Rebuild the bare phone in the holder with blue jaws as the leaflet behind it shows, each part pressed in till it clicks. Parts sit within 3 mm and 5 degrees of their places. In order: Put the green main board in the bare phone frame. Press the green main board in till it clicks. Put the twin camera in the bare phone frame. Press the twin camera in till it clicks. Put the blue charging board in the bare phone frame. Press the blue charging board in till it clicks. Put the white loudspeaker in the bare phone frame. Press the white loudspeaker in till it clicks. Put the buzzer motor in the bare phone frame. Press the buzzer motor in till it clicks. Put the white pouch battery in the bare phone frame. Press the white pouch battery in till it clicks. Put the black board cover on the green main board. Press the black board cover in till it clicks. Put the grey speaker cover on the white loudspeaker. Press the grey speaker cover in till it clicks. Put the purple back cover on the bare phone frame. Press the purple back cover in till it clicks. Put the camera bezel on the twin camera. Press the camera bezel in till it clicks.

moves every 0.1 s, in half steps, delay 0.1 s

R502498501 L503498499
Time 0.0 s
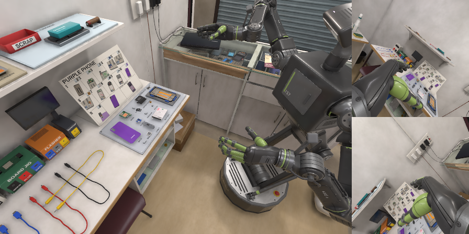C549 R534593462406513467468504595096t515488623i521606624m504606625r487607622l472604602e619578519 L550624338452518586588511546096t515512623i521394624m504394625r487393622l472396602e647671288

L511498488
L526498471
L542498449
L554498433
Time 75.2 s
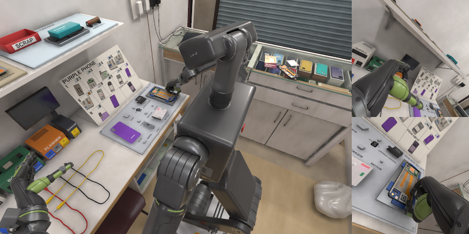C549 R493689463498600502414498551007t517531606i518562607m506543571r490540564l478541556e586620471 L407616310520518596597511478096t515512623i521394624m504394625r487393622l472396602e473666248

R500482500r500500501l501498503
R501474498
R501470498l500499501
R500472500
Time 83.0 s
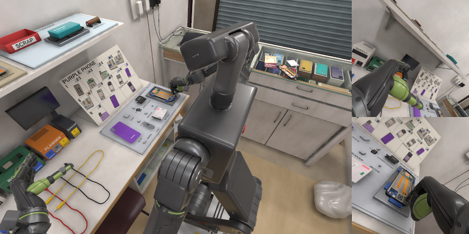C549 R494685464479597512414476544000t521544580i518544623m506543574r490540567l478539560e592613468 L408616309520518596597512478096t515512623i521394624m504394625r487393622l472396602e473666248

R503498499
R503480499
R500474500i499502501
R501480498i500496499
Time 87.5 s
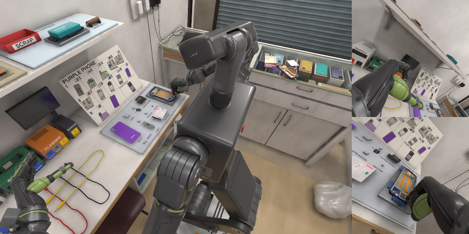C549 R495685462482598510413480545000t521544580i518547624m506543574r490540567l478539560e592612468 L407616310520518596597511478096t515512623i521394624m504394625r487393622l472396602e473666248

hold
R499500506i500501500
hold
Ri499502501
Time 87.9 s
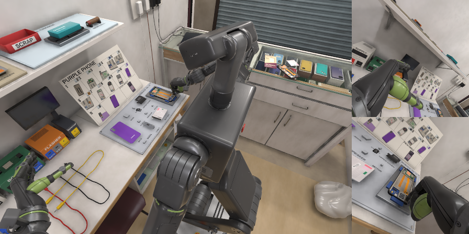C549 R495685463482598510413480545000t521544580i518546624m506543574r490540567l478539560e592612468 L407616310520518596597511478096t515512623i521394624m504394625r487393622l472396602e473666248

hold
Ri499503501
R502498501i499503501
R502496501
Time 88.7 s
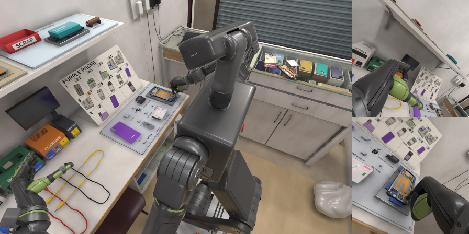C549 R495684463482598510413480546000t521544580i517550625m506543574r490540567l478539560e592612468 L407616310520518596597511478096t515512623i521394624m504394625r487393622l472396602e473666248

R504482509
R504488506
R503496504
hold
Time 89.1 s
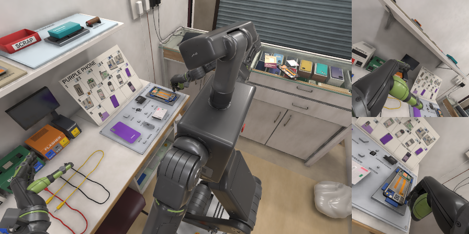C549 R496681464482598510413480546000t521544580i517548624m506543574r490540567l478539560e594609467 L407616310520518596597511478096t515512623i521394624m504394625r487393622l472396602e473666248

hold
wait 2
R499510488
R498520479
R497522483
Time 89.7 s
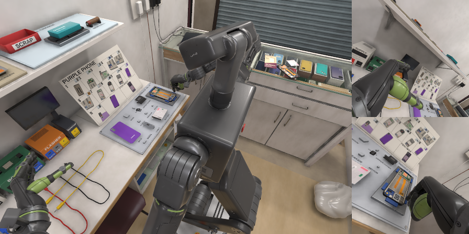C549 R496682463482598510413479545000t521544580i517548624m506543574r490540567l478539560e594609467 L407616310520518596597511478096t515512623i521394624m504394625r487393622l472396602e473666248

R498516495
hold
R501502503
R500500504i500503501
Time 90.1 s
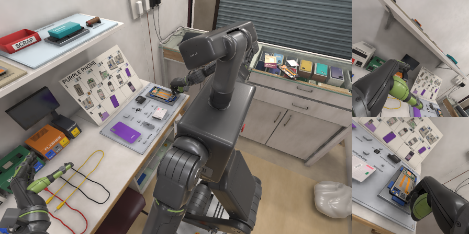C549 R495685461482598510413480545000t521544580i517548624m506543574r490540567l478539560e592612468 L407616310520518596597511478096t515512623i521394624m504394625r487393622l472396602e473666248

R500500504
R499498506
Ri499503501
hold
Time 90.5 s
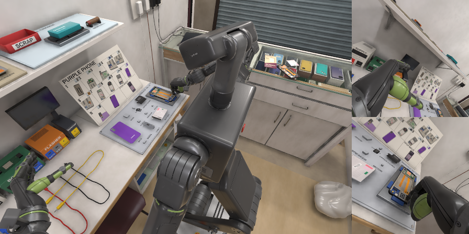C549 R495685462482598510413480545000t521544580i517549625m506543574r490540567l478539560e592612468 L407616310520518596597511478096t515512623i521394624m504394625r487393622l472396602e473666248

R499500502i500497499
hold
hold
Ri500501500
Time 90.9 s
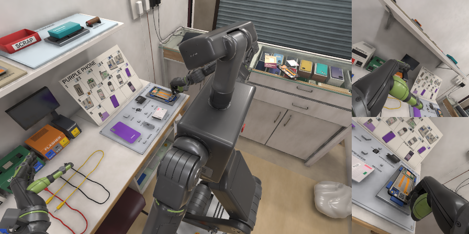C549 R495685462482598510413480545000t521544580i517548625m506543574r490540567l478539560e592612468 L407616310520518596597511478096t515512623i521394624m504394625r487393622l472396602e473666248

Ri500501500
R502498501
R502496501i499503501
R502490501i500497499
R502482501i499502501
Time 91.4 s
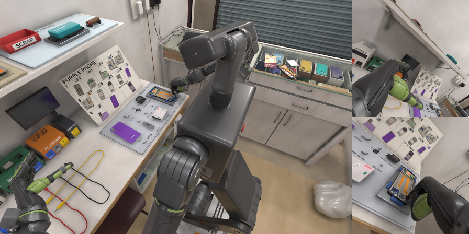C549 R495685462482598509413480545000t521544580i517550625m506543574r490540567l478539560e592612468 L407616310520518596597511478096t515512623i521394624m504394625r487393622l472396602e473666248

R503480504i500497499
R504480509i500499500
R504486509
R503492504
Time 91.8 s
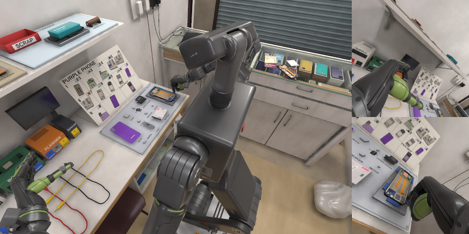C549 R496681464482598510413479546000t521544580i517548625m506543574r490540567l478539560e594609467 L407616310520518596597511478096t515512623i521394624m504394625r487393622l472396602e473666248

hold
hold
hold
R498512490
R497524480502500501500
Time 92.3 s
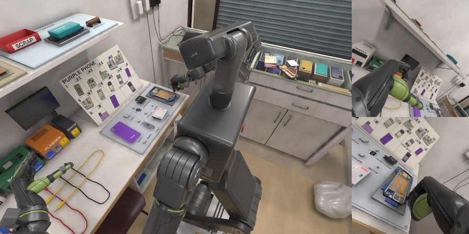C549 R496681464482598510413480545000t521544580i517548625m506543574r490540567l478539560e594609466 L407616310520518596597511478096t515512623i521394624m504394625r487393622l472396602e473666248

R498524486
R500514496
R500508500
R499502502
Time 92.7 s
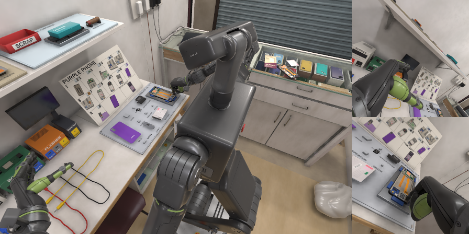C549 R496685462482598510413479545000t521544580i517548625m506543574r490540567l478539560e592612468 L407616310520518596597511478096t515512623i521394624m504394625r487393622l472396602e473666248

R500500504
R499500506
hold
R500500504
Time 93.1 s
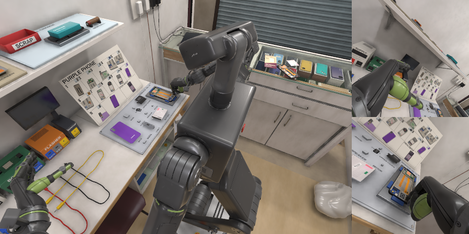C549 R495685462482598510413479545000t521544580i517547624m506543574r490540567l478539560e592612468 L407616310520518596597511478096t515512623i521394624m504394625r487393622l472396602e473666248

R500500504
hold
Ri500502501
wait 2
R499496502i499503501
